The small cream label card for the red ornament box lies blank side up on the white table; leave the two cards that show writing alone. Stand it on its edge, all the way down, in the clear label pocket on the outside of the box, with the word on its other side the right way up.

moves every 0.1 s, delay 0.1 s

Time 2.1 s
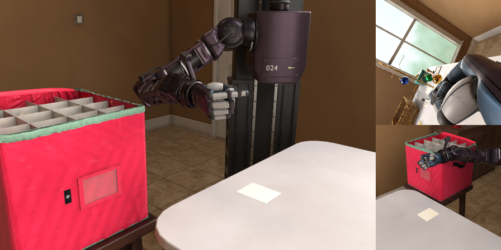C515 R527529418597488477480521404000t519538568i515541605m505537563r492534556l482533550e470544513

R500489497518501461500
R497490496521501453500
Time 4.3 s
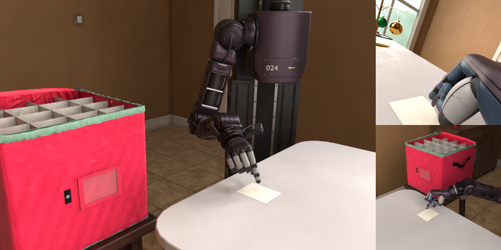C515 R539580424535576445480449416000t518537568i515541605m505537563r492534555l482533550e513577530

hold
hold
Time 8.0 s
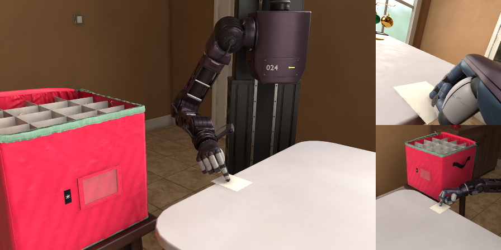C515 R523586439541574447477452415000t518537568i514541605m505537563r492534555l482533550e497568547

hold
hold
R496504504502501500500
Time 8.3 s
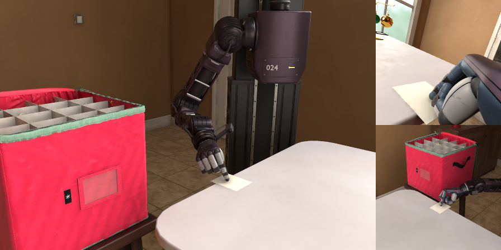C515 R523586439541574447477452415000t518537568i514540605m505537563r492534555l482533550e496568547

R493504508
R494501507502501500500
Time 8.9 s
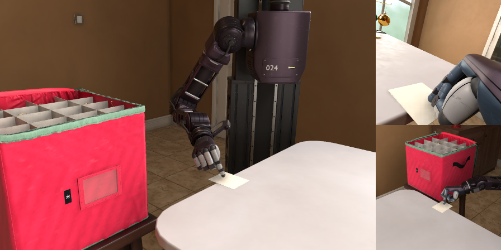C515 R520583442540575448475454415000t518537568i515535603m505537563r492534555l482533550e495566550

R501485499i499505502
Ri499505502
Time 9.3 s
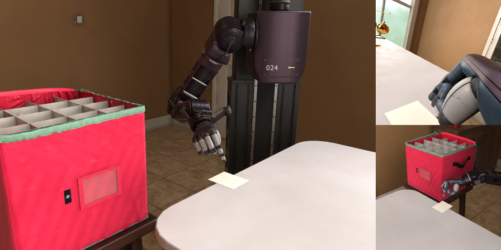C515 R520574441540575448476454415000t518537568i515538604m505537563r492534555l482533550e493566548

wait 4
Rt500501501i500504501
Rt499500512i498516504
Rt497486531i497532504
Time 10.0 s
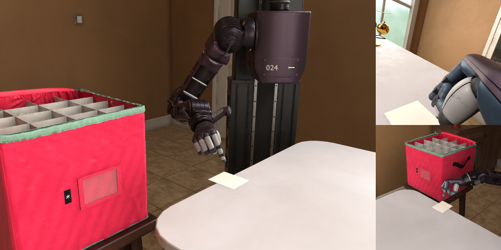C515 R520574441540575448476454415000t518537568i515540604m505537563r492534555l482533550e493566548

Rt495462535i498541501
Rt496454522i500537496
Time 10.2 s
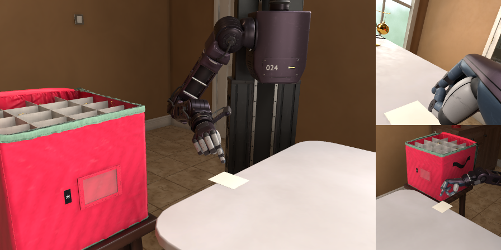C515 R520574441540575448476454415003t516532589i513559608m505537563r492534555l482533550e493566548

Rt498467507
Rt499483499
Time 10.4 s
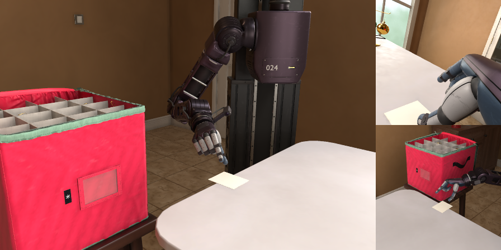C515 R520574441540575448476454415046t513500605i513581606m505537563r492534555l482533550e493566548

Rt500494499i500506498l501500500
Rt500497499
hold
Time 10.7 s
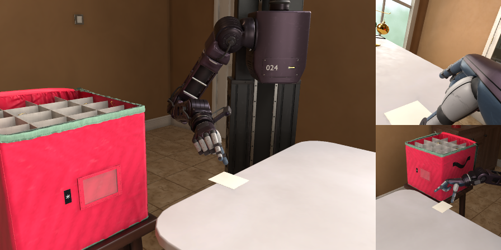C515 R520574441540575448476454415058t513490604i513586605m505537563r492534555l482533550e493566548

R500500502t500512501i500488501
R499499506499500501500t500516501
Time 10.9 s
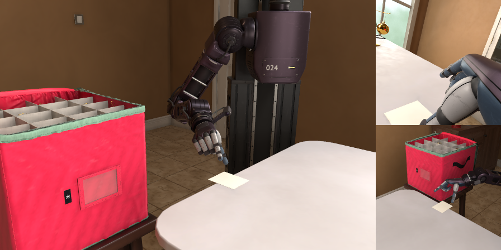C515 R520574441540575448476454415059t513490603i513587605m505537563r492534555l482533550e493566548

R496499511495501503500t500515501i500488500
R495499513489502507500t500511500i500491499
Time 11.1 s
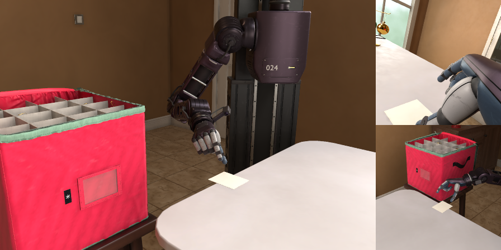C515 R520574443539575447476453415041t513502605i513575606m505537563r492534555l482533550e493565549

R494500515483504511500t500501500i500499500
R493500515479505514500t500511499i500491500m500500499r500500499l500500499
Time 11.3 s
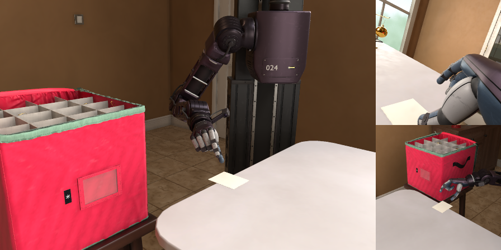C515 R518574445534572440477444420033t513508605i513571605m505537563r492534555l482533550e495565554

R493501515478505515500t500503500i500495500r499500500l500500501
R493501515478505515500t500503500i500496500l500500501
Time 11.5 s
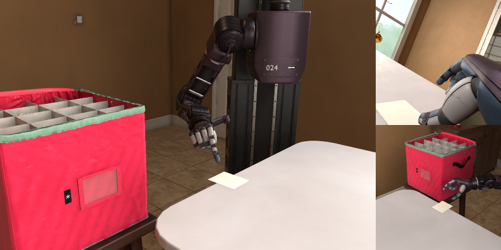C515 R516574448525565428481431430029t513511604i513568606m505537562r492534555l482533550e500565560

R493501514477506514500t500506499i500493499l501500500
R494501512476506513500t501518497i501483497m500500498r500500498l500500498
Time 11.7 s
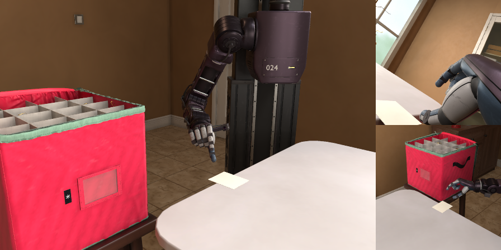C515 R514573451516556418487419442027t513512605i513566606m505537562r491534555l482533550e506565565

R496502510476505512500t500504500i500496500m500500501r501500500l500500499
R498502507475504511500t500495501i500506501m500500501
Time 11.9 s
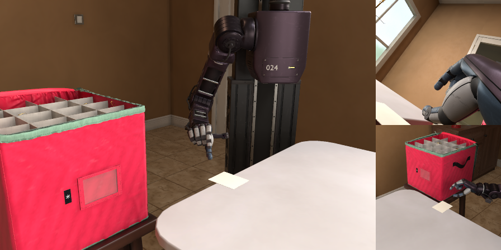C515 R513573453508542410492410457011t513522603i513555604m505537561r491534554l482533549e512566568

R501502502476503507500i499511501r500500501l500500501
R505502497476502504500
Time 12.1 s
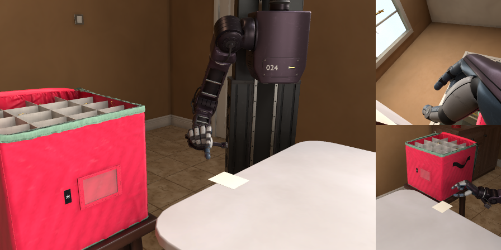C515 R512573455503527404498404473019t513517604i513562605m505536562r492534555l482533549e516568567

R507501495481501501500e507512477
R506501495487500500500e499508483
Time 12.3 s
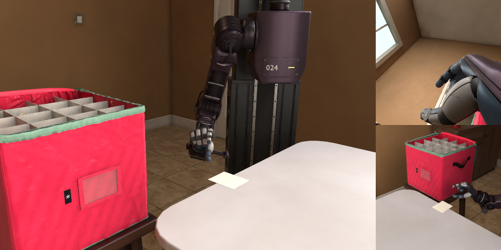C515 R513573454501511401500401489024t513514605i513565605m505537562r492534555l482533550e520571563

R503500497493500500500e496504490
hold
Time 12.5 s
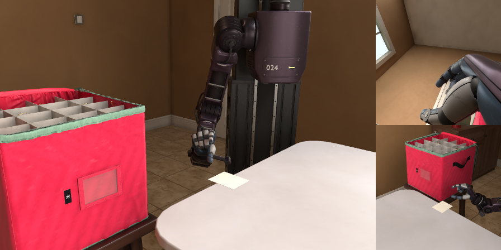C515 R514573453501505400500400495025t513513605i513565605m505537562r491534555l482533550e520572559

hold
hold
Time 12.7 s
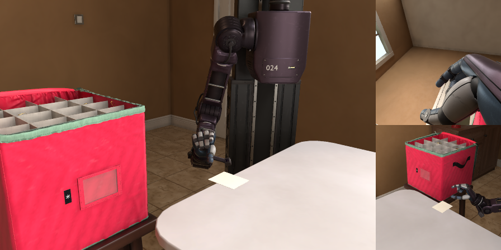C515 R514573453501502400500400498025t513513605i513565605m505537562r491534555l482533550e520573558

R501502499
R500509499e500509499
R501518499e500518499
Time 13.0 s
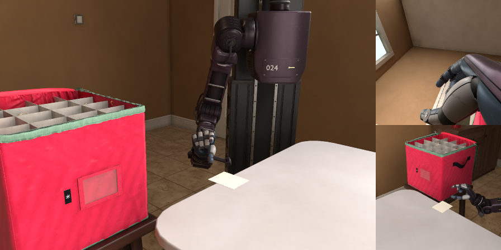C515 R514573453501502400500400498025t513513605i513565605m505537562r491534555l482533550e520573558

R501525500e500524499
R501526500e500524499
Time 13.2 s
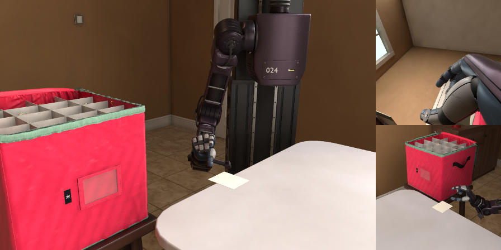C515 R514577453501502400500400498025t513513605i513565605m505537562r491534555l482533550e520576558

R501526500e500524499
R501521499e500523500
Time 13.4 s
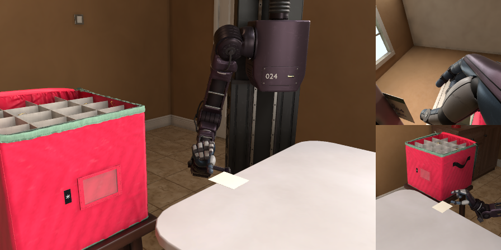C515 R514582453501502400500400498025t513513605i513565605m505537562r491534555l482533550e520581558

R500513499e499518501
R500505500
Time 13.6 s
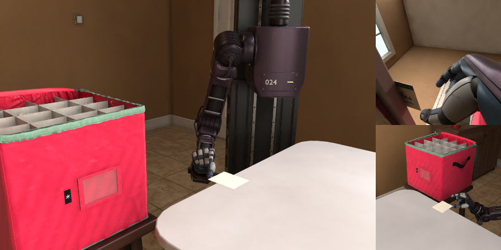C515 R514587453501502400500400498025t513513605i513565605m505537562r491534555l482533550e520585557

hold
hold
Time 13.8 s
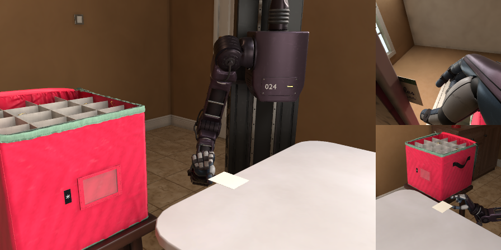C515 R514588453501502400500400498025t513513605i513565605m505537562r491534555l482533550e520588558

hold
hold
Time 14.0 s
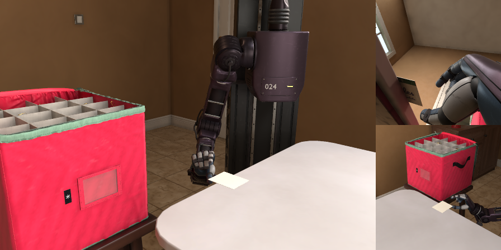C515 R514588453501502400500400498025t513513605i513565605m505537562r491534555l482533550e520588558

Ri505492501
Ri505490500
Ri504489499
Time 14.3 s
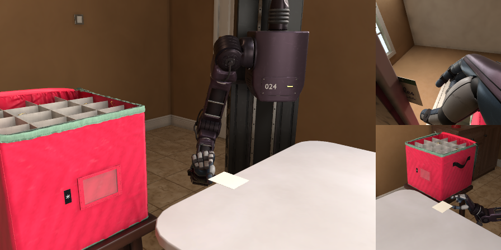C515 R514588453501502400500400498024t513513605i514564605m505537562r491534555l482533550e520588558

Ri502488498
Ri501490498
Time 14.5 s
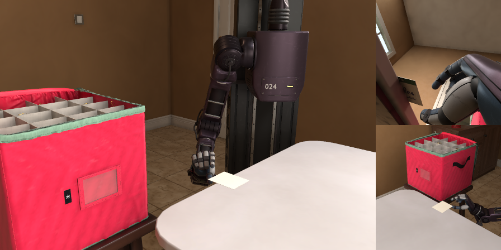C515 R514588453501502400500400498021t513513605i517558606m505537562r491534555l482533550e520588558

Ri500490498
Ri499490497
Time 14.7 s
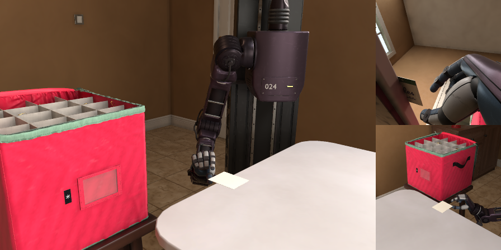C515 R514588453501502400500400498017t513513605i518549604m505537562r491534555l482533550e520588558

Ri499491497
hold
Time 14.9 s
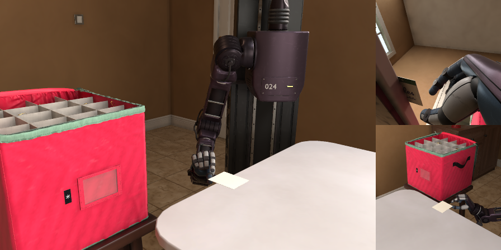C515 R514588453501502400500400498014t513513605i518544603m505537562r491534555l482533550e520588558

hold
hold
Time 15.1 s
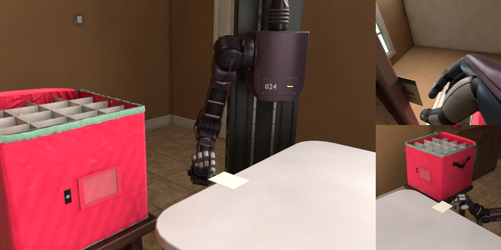C515 R514588453501502400500400498012t513513605i517539601m505537562r491534555l482533550e520588558

hold
R503498505499500504500e492497504
R504496511498499509500e485493509
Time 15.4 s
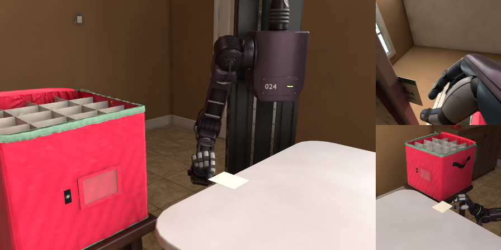C515 R514588453501502400500400498011t513513605i517538600m505537562r491534555l482533550e520588558

R506494521497499518500e481488517
R508493526497498525500
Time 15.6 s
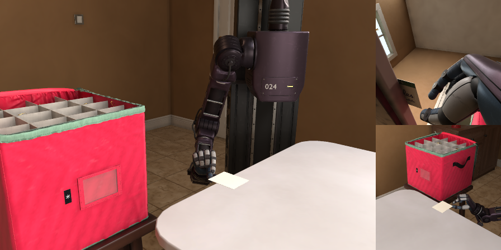C515 R515587455501501400505400499011t513513605i517538600m505537562r491534555l482533550e517586560

R508494524496498531500
R507496517495498534500
